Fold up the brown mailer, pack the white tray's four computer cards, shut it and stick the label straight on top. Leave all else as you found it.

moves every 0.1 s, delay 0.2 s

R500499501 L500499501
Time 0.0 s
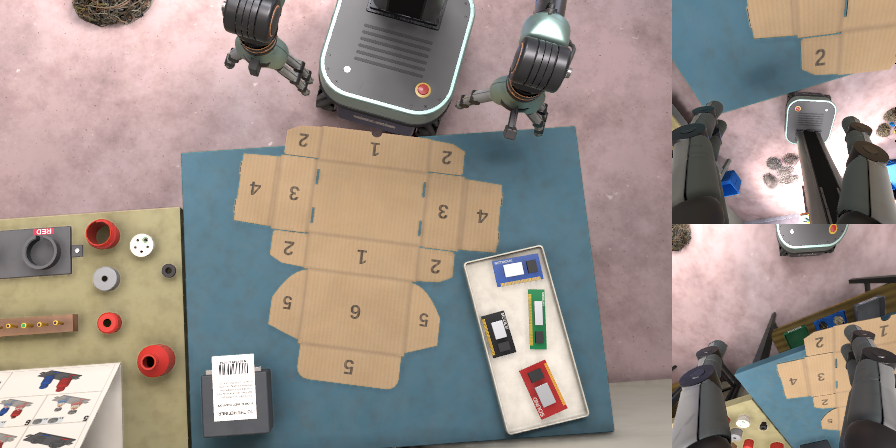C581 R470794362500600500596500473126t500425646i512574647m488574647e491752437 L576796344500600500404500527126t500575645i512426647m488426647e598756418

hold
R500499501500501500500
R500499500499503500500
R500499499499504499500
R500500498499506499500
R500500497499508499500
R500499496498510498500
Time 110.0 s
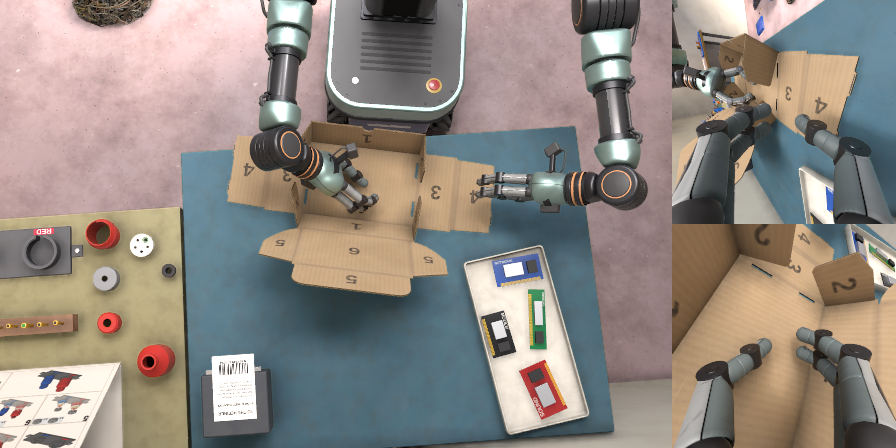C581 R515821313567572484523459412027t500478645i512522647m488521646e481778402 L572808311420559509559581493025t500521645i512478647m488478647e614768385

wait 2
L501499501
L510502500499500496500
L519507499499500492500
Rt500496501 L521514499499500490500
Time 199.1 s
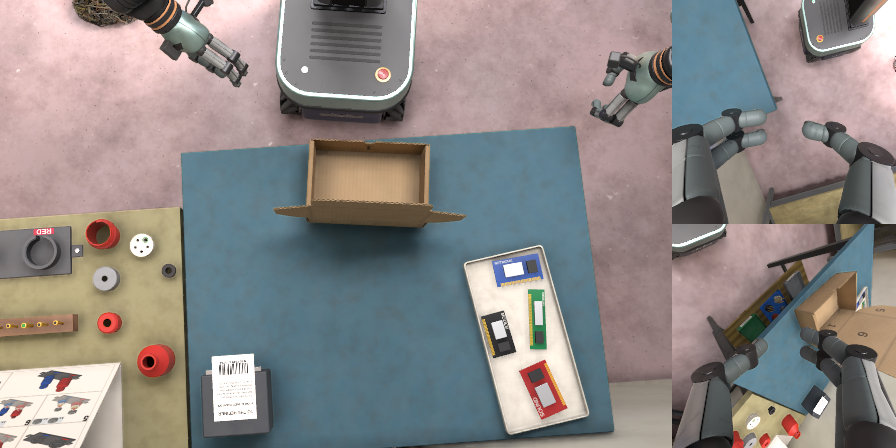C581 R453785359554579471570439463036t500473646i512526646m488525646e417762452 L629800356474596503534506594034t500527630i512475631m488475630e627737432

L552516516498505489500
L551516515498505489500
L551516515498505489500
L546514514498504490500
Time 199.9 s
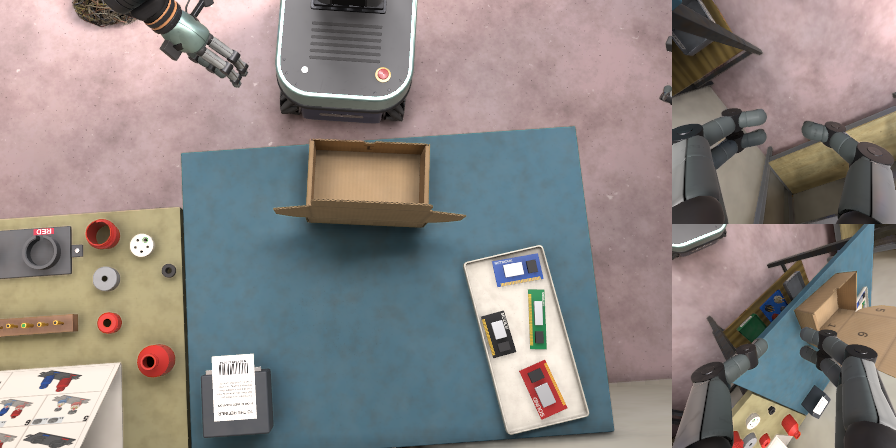C581 R453785359553579471570439463036t500473646i512526646m488525646e417762452 L667812366499600500545500589034t500526630i512475631m488475630e630733434

hold
hold
R498499501 L498498500
hold
hold
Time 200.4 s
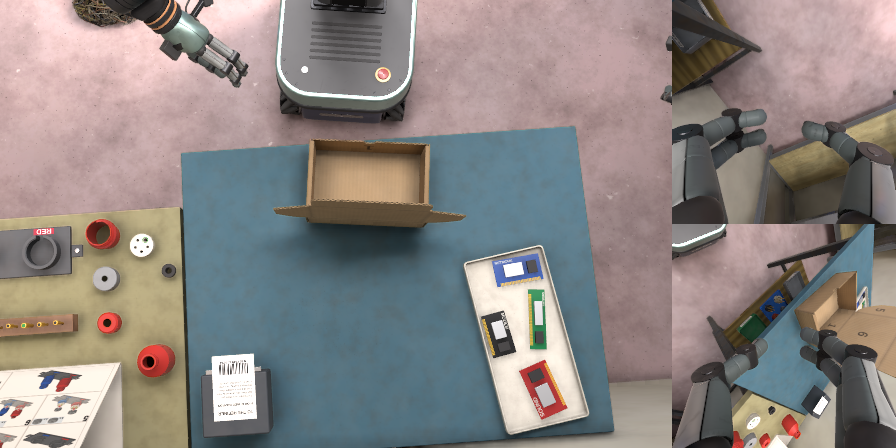C581 R453785359554579471570439463036t500473646i512526646m488525646e417762452 L667812366500600500545500589034t500526630i512475631m488475630e630733434

hold
R499499501 B501501498
B505505492
L499499501 B513512480
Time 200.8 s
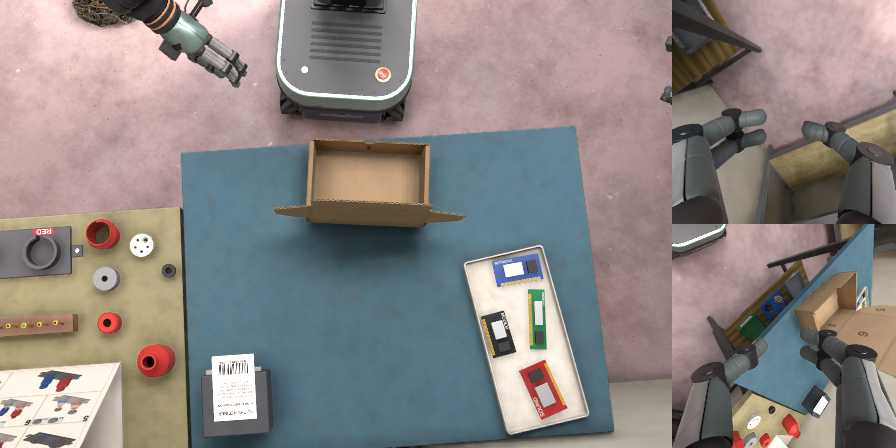C581 R452785359553579471570439463036t500473646i512526646m488525646e417762452 L666812365500600500545500589034t500526630i512475631m488475630e630733434

B522521466
B531528453
B539535443
B545539434
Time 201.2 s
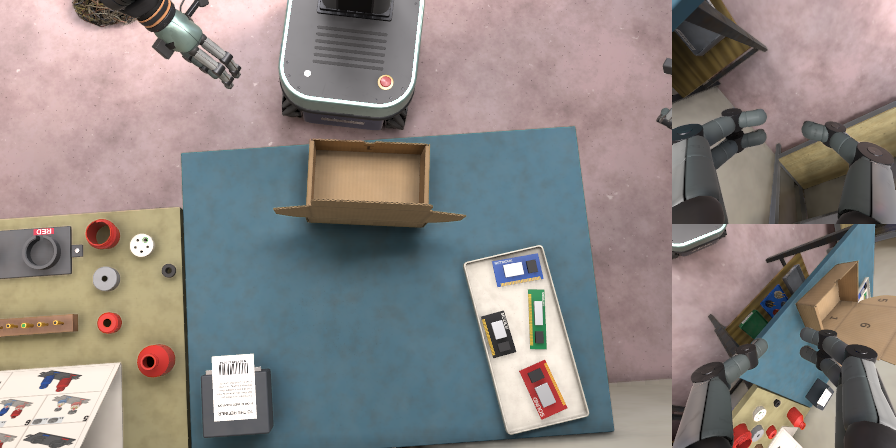C581 R449785357551579466566439457036t500473646i512526646m488525646e422762451 L663812345500600500553500585034t500526630i512475631m488475630e633734415

R500500498 B548542429
B551544423
B553545421
B553544421
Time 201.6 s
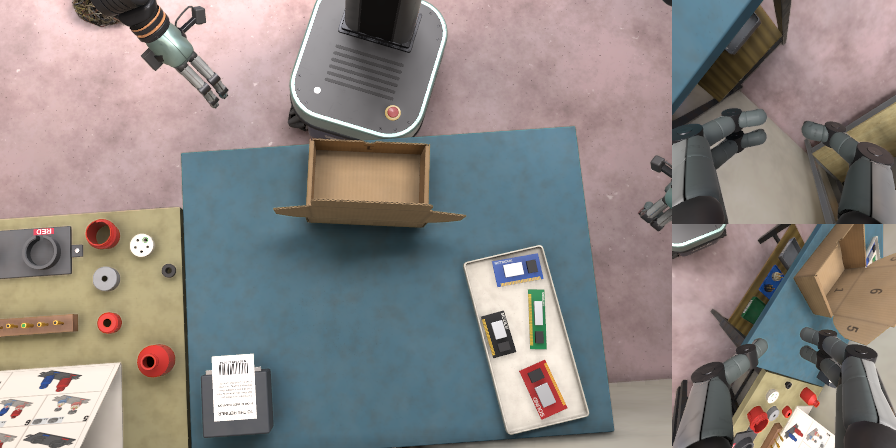C581 R441785348542579456555439443036t500473646i512526646m488525646e435762448 L646812288500600500571500571034t500526630i512475631m488475630e634734370

B551543425
B548541429
B541536439
B535531446
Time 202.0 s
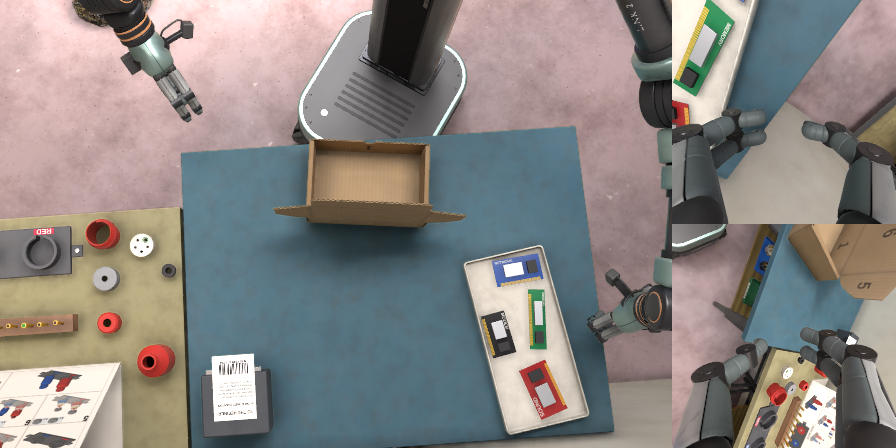C581 R433785342533579449543439433036t500473646i512526646m488525646e446762442 L623813245500600501583500556034t500526630i512475631m488475630e624734323

B527524458
B518517471
B510510484
hold
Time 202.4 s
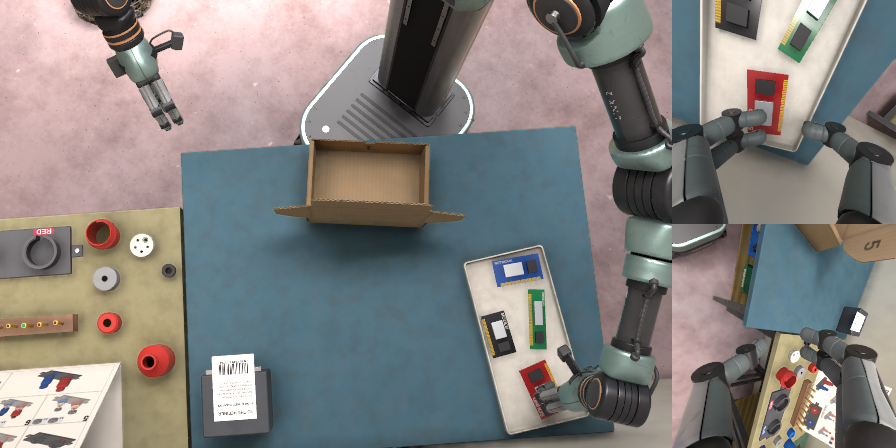C581 R426785340526579445534439428036t500473646i512526646m488525646e452762438 L603813219500600501589499545034t500526630i512475631m488475630e614733296

hold
hold
hold
hold
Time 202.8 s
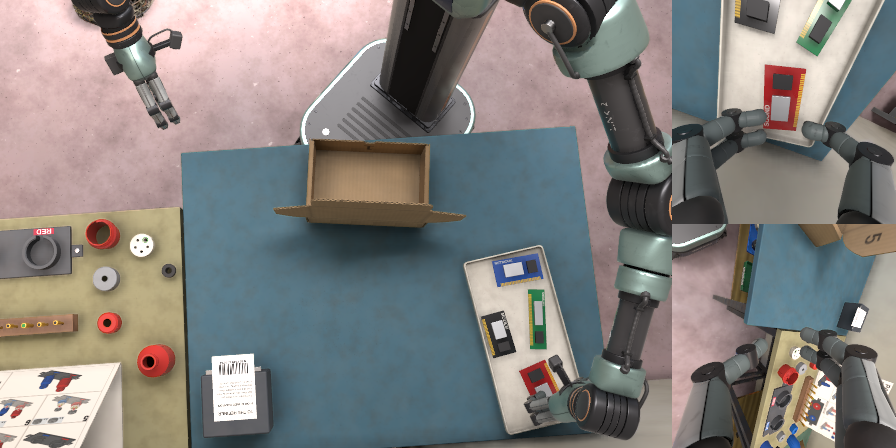C581 R426785341525579444534439428036t500473646i512526646m488525646e453762437 L601812219500600500590500544034t500526630i512475631m488475630e613733294

hold
hold
hold
hold
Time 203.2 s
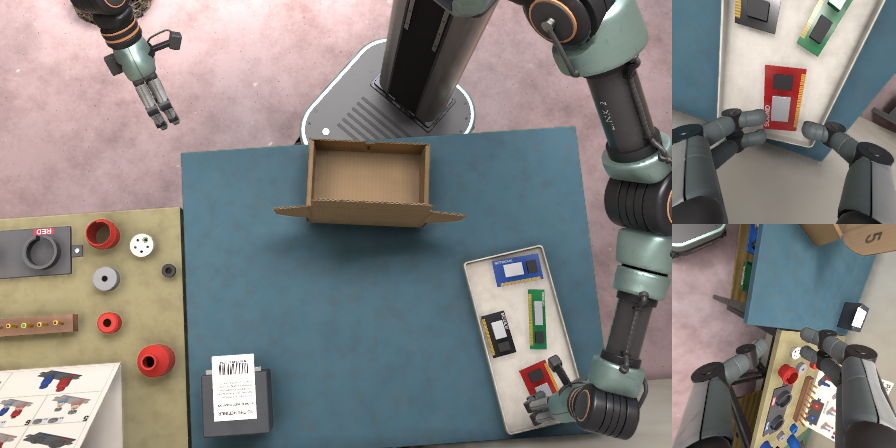C581 R426785340525579445534439428036t500473646i512526646m488525646e453762436 L601813218500600500590500544034t500526630i512475631m488475630e613734294

hold
L499509502499501500500
L497520502499502501500
L496525502499503501500
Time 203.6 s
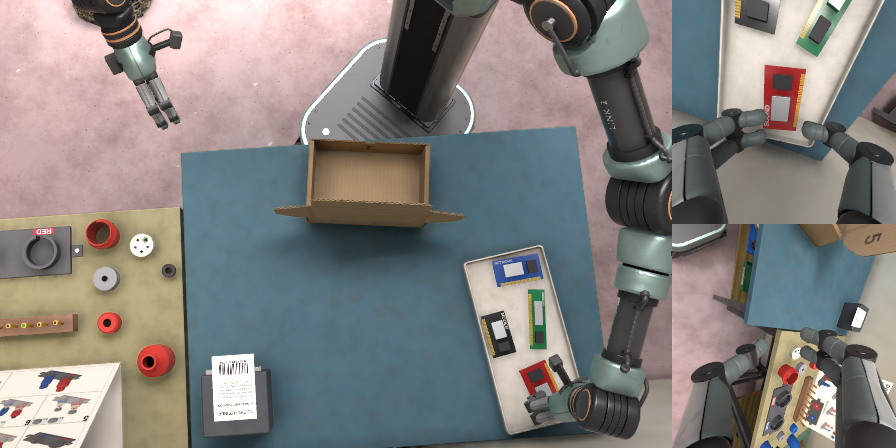C581 R426785341525579445534439428036t500473646i512526646m488525646e453762437 L601815218500600500590500543034t500526630i512475631m488475630e613734294

L497523501499503501500
L499520501
L500516502
L500508502
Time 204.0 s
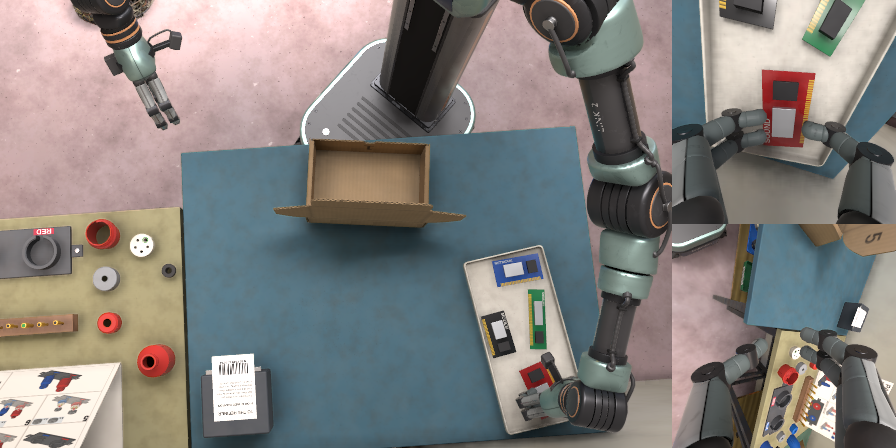C581 R426785341525579445534439428036t500473646i512526646m488525646e453762436 L600824218499600499591502541034t500526630i512475631m488475630e606738294

hold
L500499501
hold
hold
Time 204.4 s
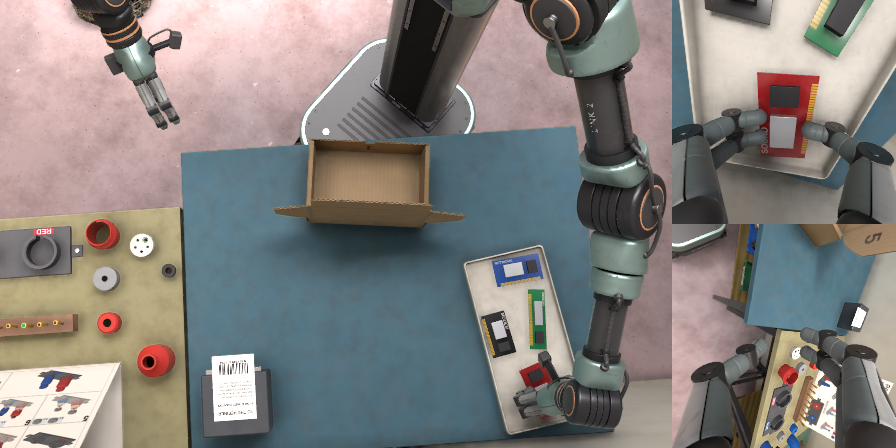C581 R426785341525579445534439428036t500473646i512526646m488525646e453762437 L600826218499600499591502541034t500526629i512475631m488475630e605739293

hold
Lt500496500i500505500m500505500
hold
Li500505500
Lt500497500i500505500m500505500
Li500505500m500505500
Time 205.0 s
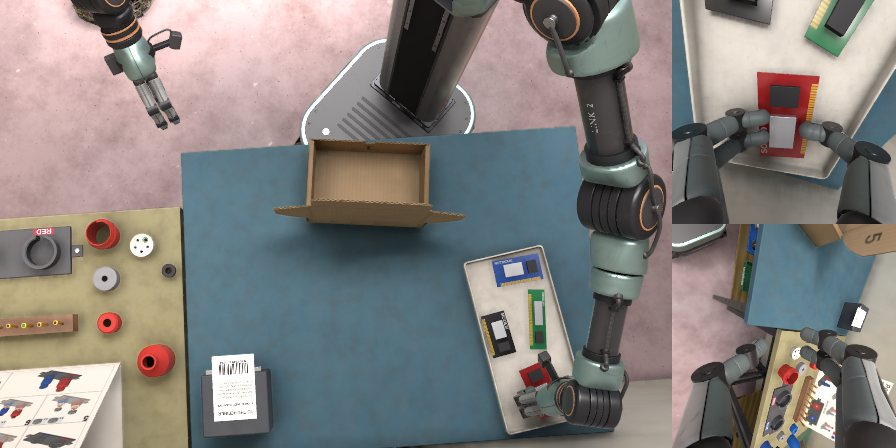C581 R426785341525579445534439428036t500473646i512526646m488525646e453762437 L600826218499600499591502541026t500523629i512480631m488479630e605739293

Lt500497500i500505500m500505500
Lt500501500i500501500m500500499
Lt500499499i500501499m500501499
Lt500498498
Lt500496498i500503498m500503499
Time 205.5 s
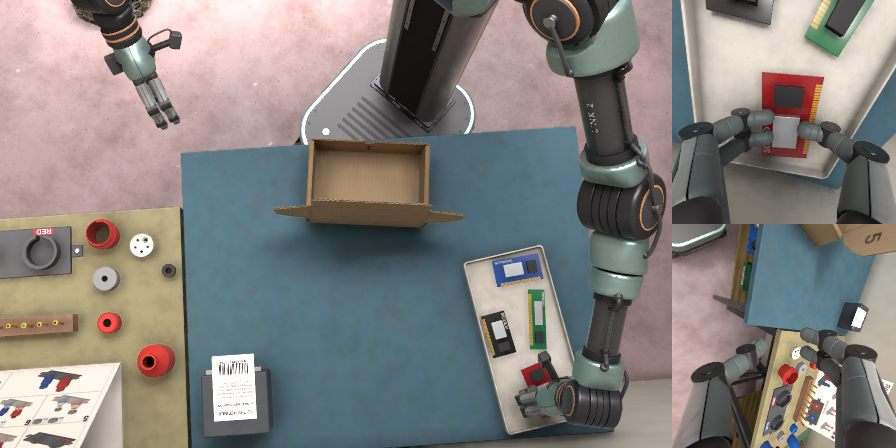C581 R426785341525579445534439428036t500473646i512526646m488525646e453762437 L600826218499600499591502541023t500522629i512482631m488482630e605739293

hold
Lt500497500
Li500503499
hold
Lt500497499
hold
hold
L501500501
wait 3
L501495501
L501490501
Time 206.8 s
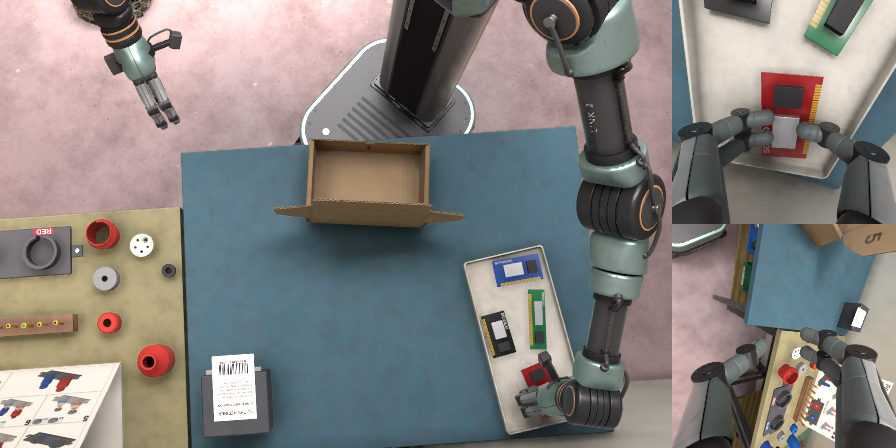C581 R426785341525579445534439428036t500473646i512526646m488525646e453762437 L600826218499600499591502541021t500521629i512483630m488482630e604739293

L501482500
L500477502
L498474510t500495498i500504499m500503499
L497475520m500504499
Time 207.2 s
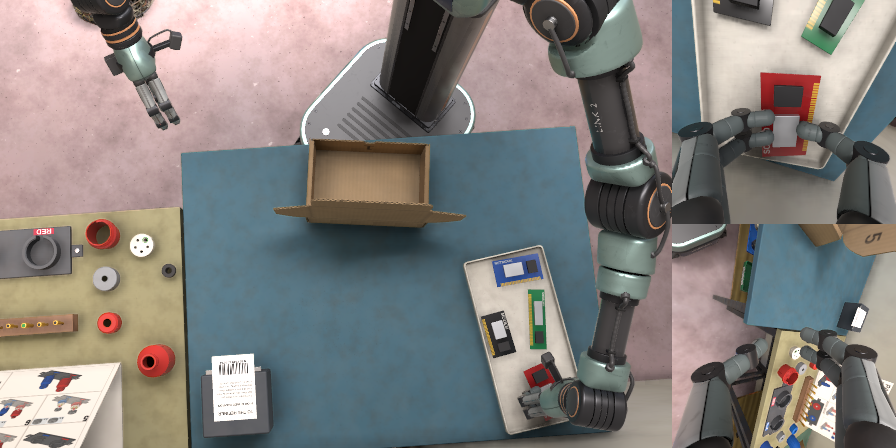C581 R426785340525579445534439428036t500473646i512526646m488525646e453762437 L600819218499600499591502541021t500521629i512483630m488483630e609737294

L496477530t500494497i500505498
L495481533m500504499
L496489525
hold
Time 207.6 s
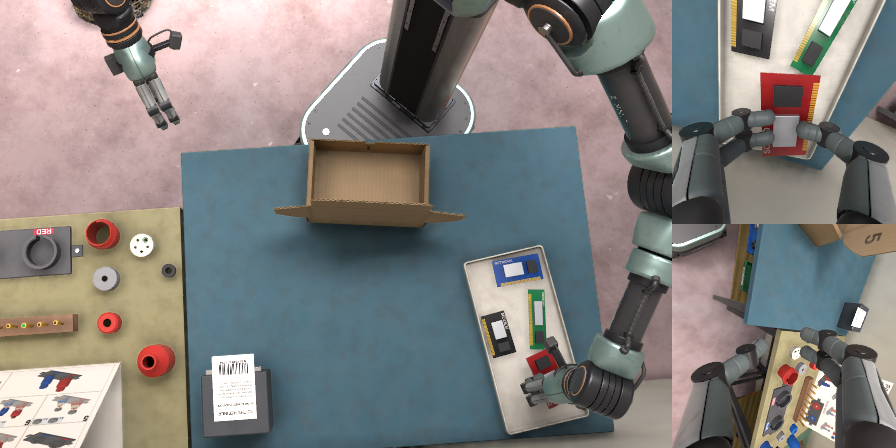C581 R426785341525579445534439428036t500473646i512526646m488525646e453762437 L598811230499600499591501540020t500521630i512483630m488483630e625728300

hold
hold
B500499500
B496492500
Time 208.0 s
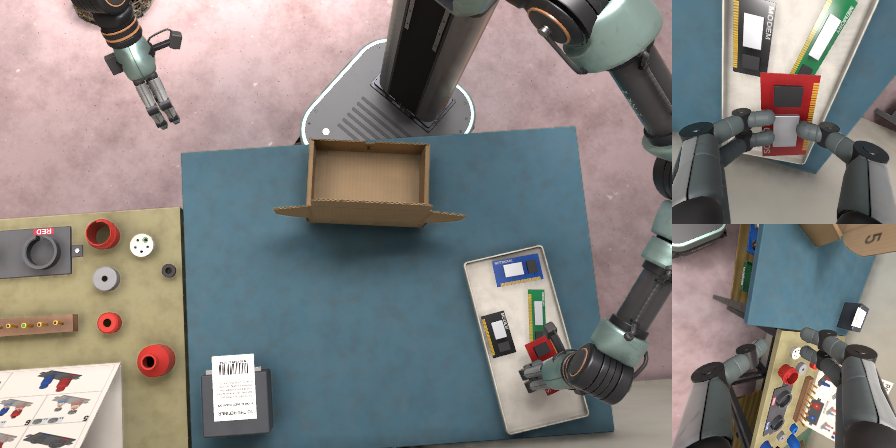C581 R426785340525579445534439428036t500473646i512526646m488525646e453762436 L598811230499600499591502541020t500521630i512483630m488483630e627726301

B490478500
L499496504 B482463499
B478453499
B477450499
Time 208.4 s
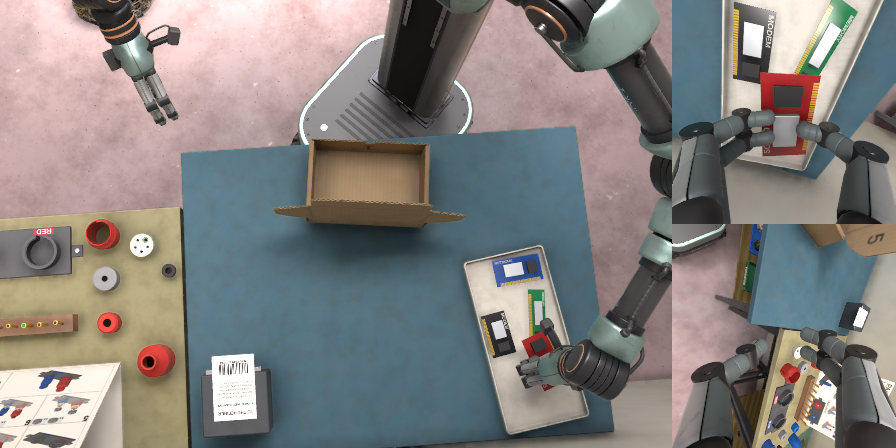C581 R422785350525580445534440428036t500473646i512526646m488525646e449762445 L594812239498600500591502540020t500521630i512483630m488483630e624725308

B480456499
B484466499
B492483500
hold
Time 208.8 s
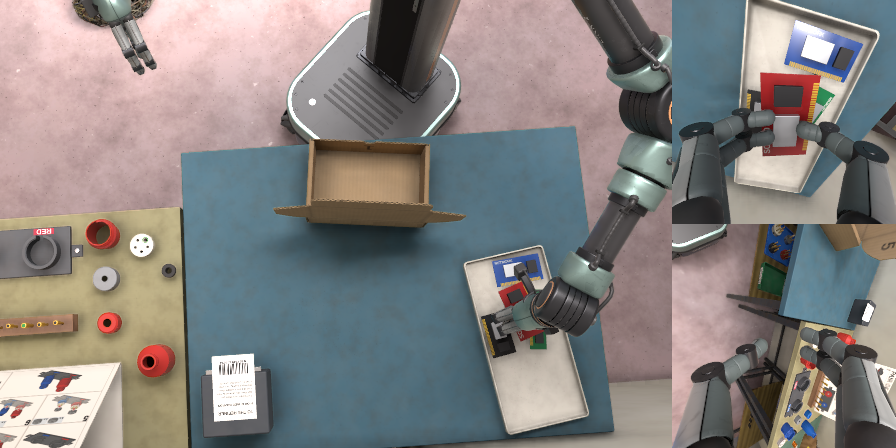C581 R412785370525579444533438429036t500473646i512526646m488525646e441762463 L584809259499600498591502540020t500521630i512483630m488483630e615726326

hold
hold
hold
hold
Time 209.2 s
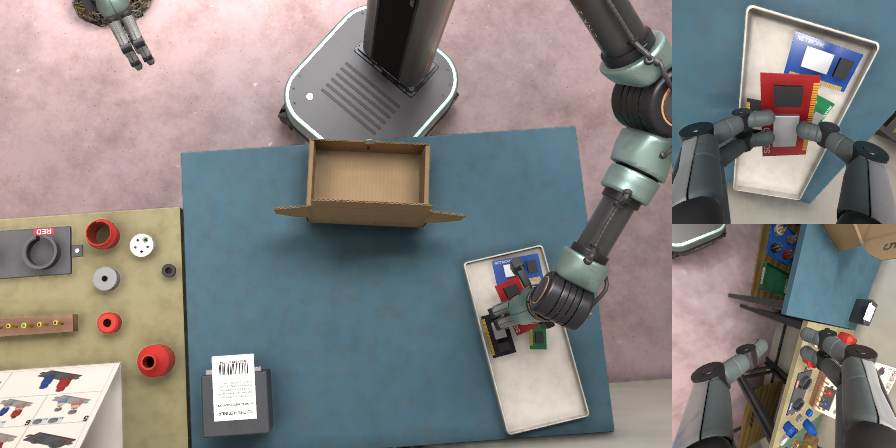C581 R414785366525580445534439428036t500473646i512526646m488525646e441762463 L586812256498600499591502540020t500521630i512483630m488483630e614726327

hold
hold
hold
hold
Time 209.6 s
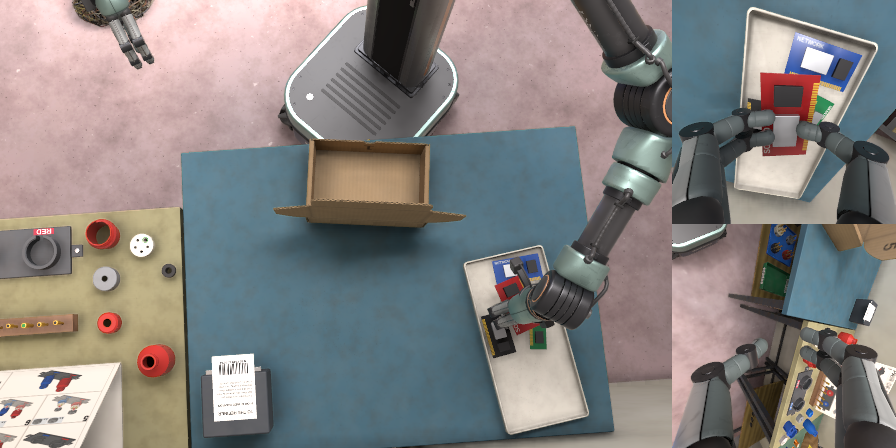C581 R413785369525579444533439428036t500473646i512526646m488525646e441762464 L585810258499600499592502540020t500521630i512483630m488483630e615725327

hold
L495503522500503500500
L490507544500507499500
L487510556500509499500
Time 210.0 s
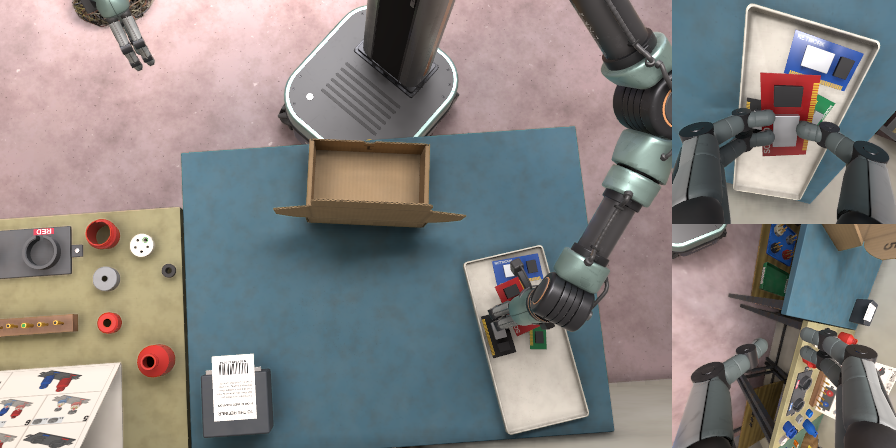C581 R414785367525579445534439428036t500473646i512526646m488525646e441762464 L584812259499600499592502539020t500521630i512483630m488483630e616724328

L486510556501508500500
L486511556501508501500
L487510553501508500500
L486507553501509500500
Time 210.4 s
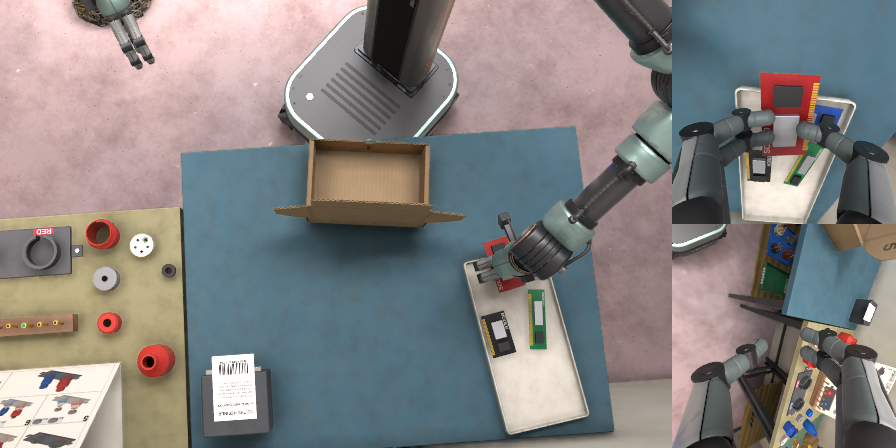C581 R413785368525579444533439428036t500473646i512526646m488525646e441762464 L578817285499600499596501526020t500521630i512483630m488483630e624713331

L484502551501508500500
L483498551501508500500
L482494547501508500500
L479485535501507500500
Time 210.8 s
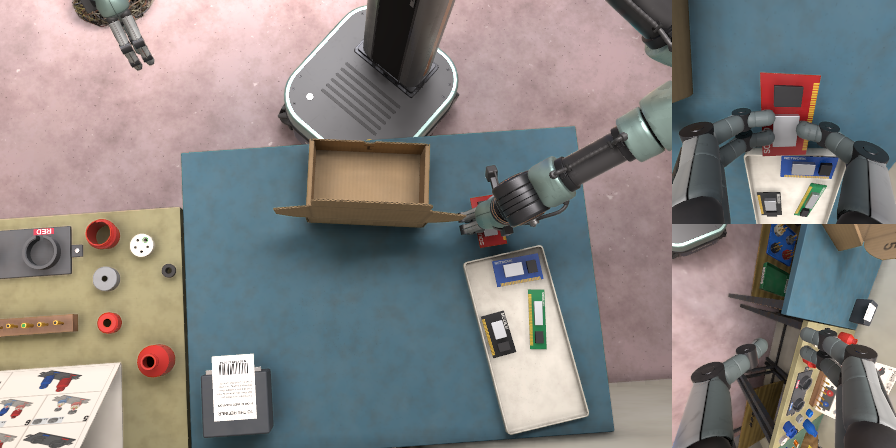C581 R413785368525579444533439428036t500473646i512526646m488525646e441762464 L572818303500600500599500516020t500521630i512483630m488483630e626710333

L474476522501507500500
L472471512501507499500
L472472508501506499500
L473479506501505500500
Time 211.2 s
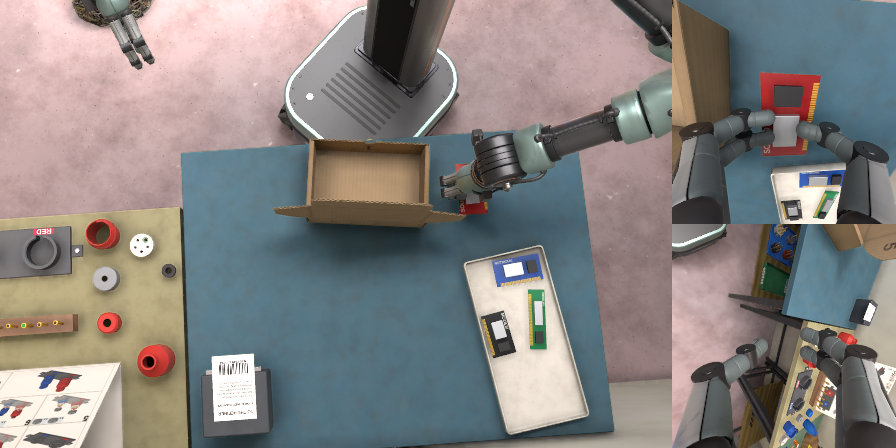C581 R413785368525579445533439428036t500473646i512526646m488525646e441762463 L560809314501600501600499505020t500521630i512483630m488483630e626709332

L475488504500504500500t500493496i500504499
L476493504500503500500
L476496503500502500500
L471498502500502500500
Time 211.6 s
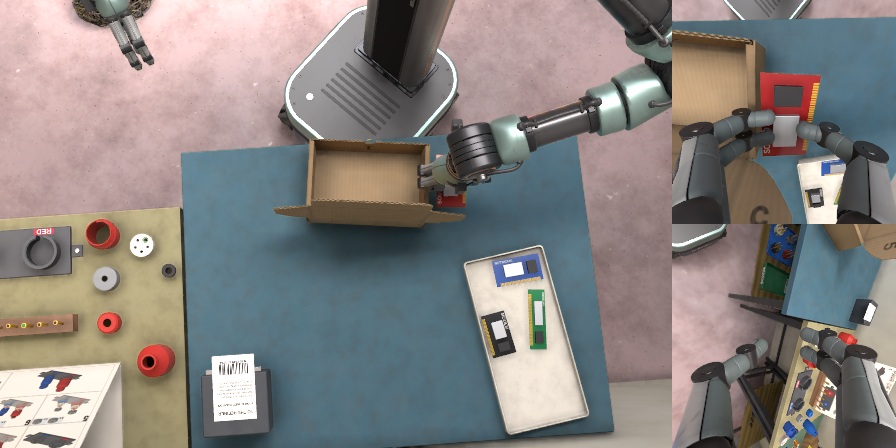C581 R414785368525579444534439428036t500473646i512526646m488525646e441762464 L550804315501600502600499500020t500521630i512483631m488483630e623729343

L466500502500502500500
L463501503500502500500
L460504503
L456507503
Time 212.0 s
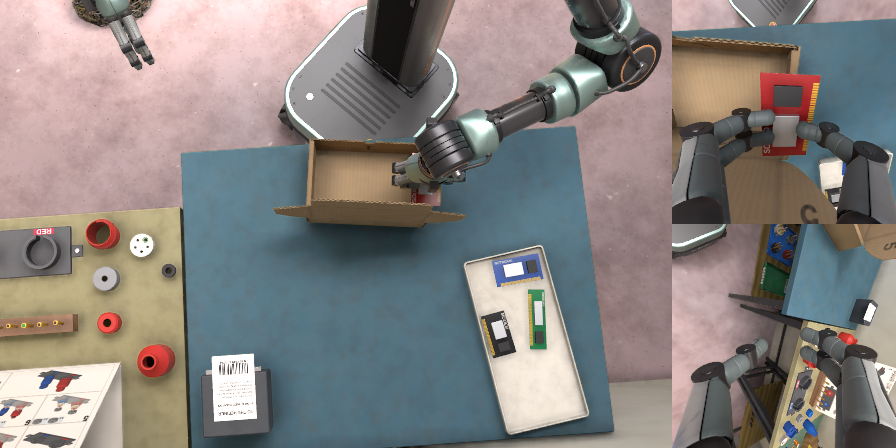C581 R413785368525579445533439428036t500473646i512526646m488525646e441762463 L536805315501600502600500497020t500521629i512483631m488483631e604754358

L452510503
L448511503
L456519503
L468530502
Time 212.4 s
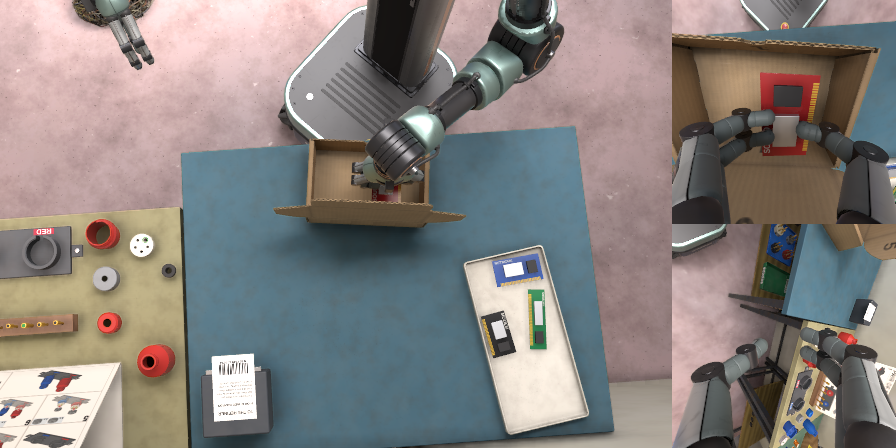C581 R413785368525579444533439428036t500473646i512526646m488525646e441762464 L516809316501600503600499497020t500521629i512483631m488483631e572768370

L484535502
L495533501
L502524500
L502517500
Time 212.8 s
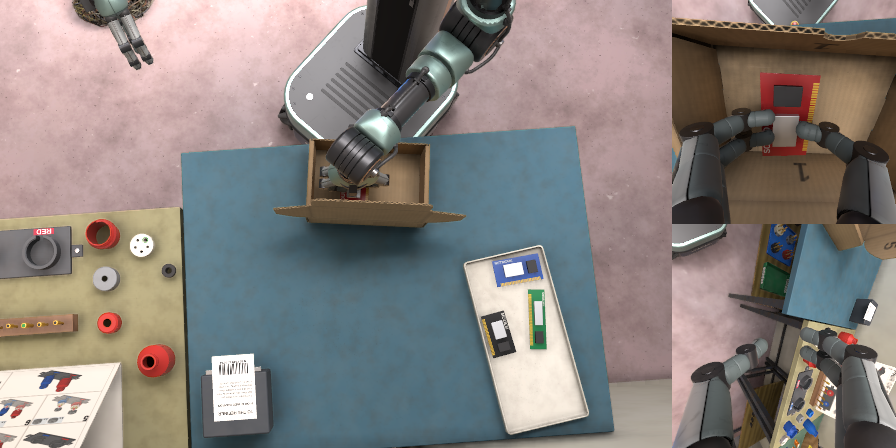C581 R413785368525579444533439428036t500473646i512526646m488525646e441762464 L509823316501600502600499497020t500521629i512483631m488483631e560768375

L501509500
hold
hold
hold
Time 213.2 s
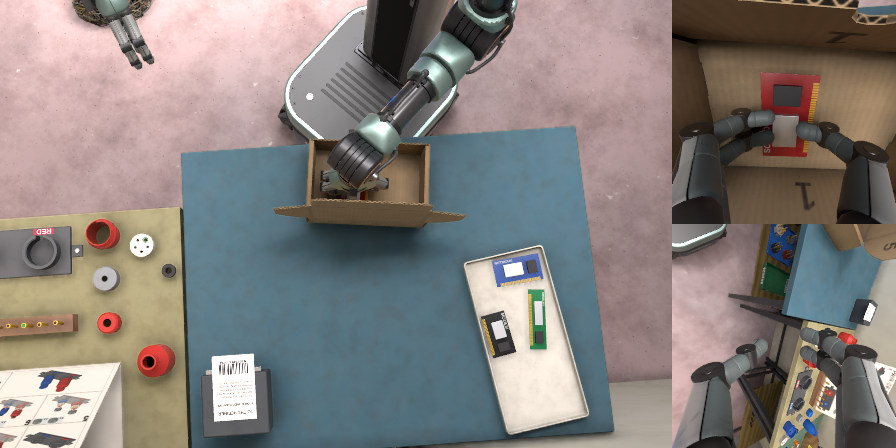C581 R413785368525579444533439428036t500473646i512526646m488525646e441762464 L510826316501600502600499497020t500521629i512483631m488483630e561768375

Lt500494497
Lt500497499i500502500m500502500
Lt500501500i500499500m500499500
Lt500502500i500498500m500498500
Lt500503500i500496500m500496500
Lt500504500i500495500m500495500
Lt500506501i500493500m500494500
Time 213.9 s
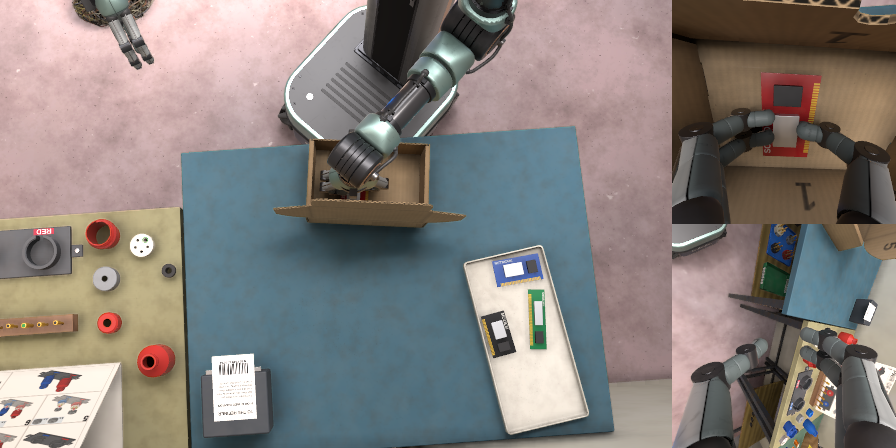C581 R413785368525579444533439428036t500473646i512526646m488525646e441762464 L510826316501600502600499497023t500522629i512482631m488482630e561768375

Lt500503500i500494500m500494500
Li500495500
Lt500499500i500496500m500497501
Li500499500m500499500
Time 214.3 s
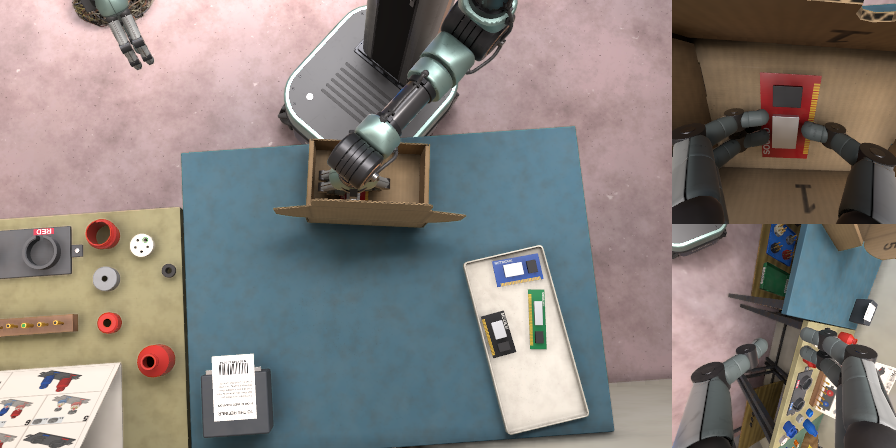C581 R413785368525579444533439428036t500473646i512526646m488525646e441762464 L510826316501600502600499497034t500527629i512476631m488476630e561768375

Li500501500
hold
Lm500500501
hold
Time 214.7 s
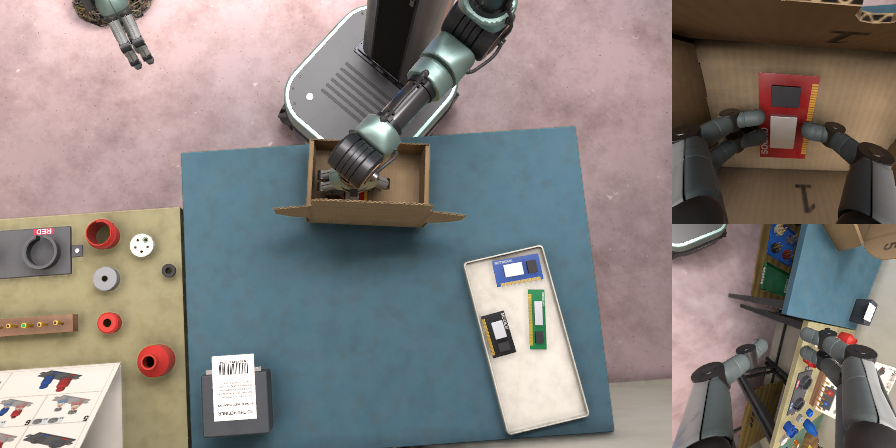C581 R413785368525579444533439428036t500473646i512526646m488525646e441762464 L510826316501600502600499497034t500526629i512475630m488475630e561768375

hold
L501484501
L503468501500501500500
L513460500500505500500
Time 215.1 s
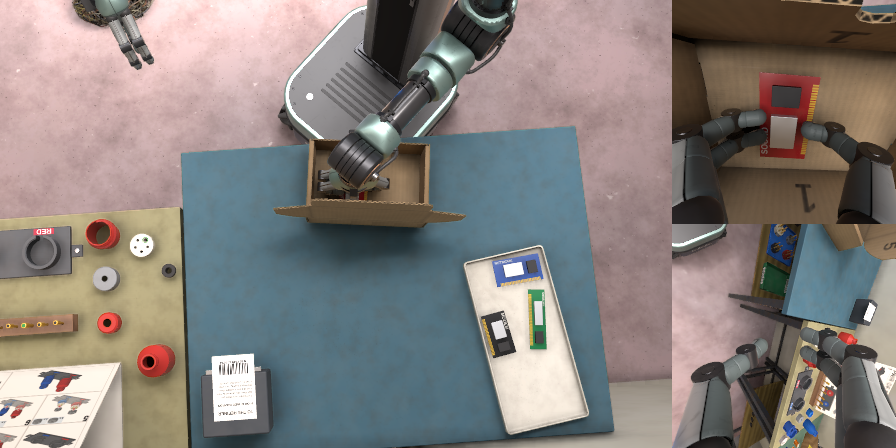C581 R413785368525579444533439428036t500473646i512526646m488525646e441762464 L510824316501600502600499497034t500526629i512475630m488475631e561768375

L526462500500509500500
L541470500500514500500
L550481499500518500500
L551488499500518500500
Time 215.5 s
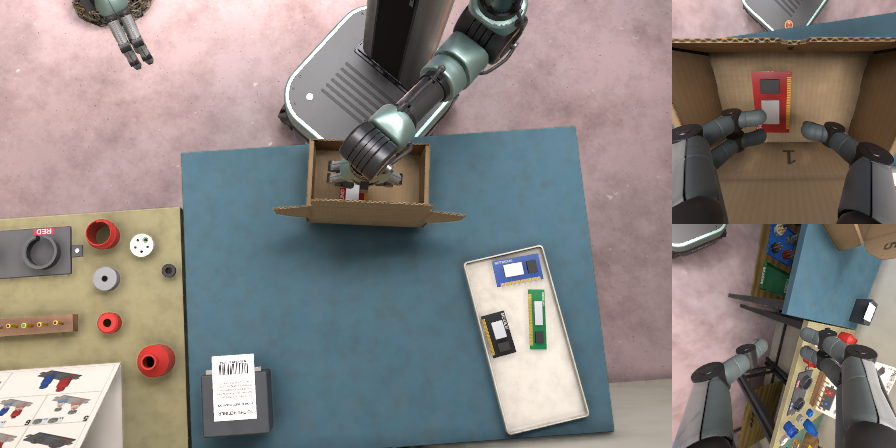C581 R413785368525579444533439428036t500473646i512526646m488525646e441762464 L519809316501600501599499485034t500526629i512475630m488475631e572767372

L547490499500517500500
L543492500501516500500
L538495500501514500500
L536497499500512500500
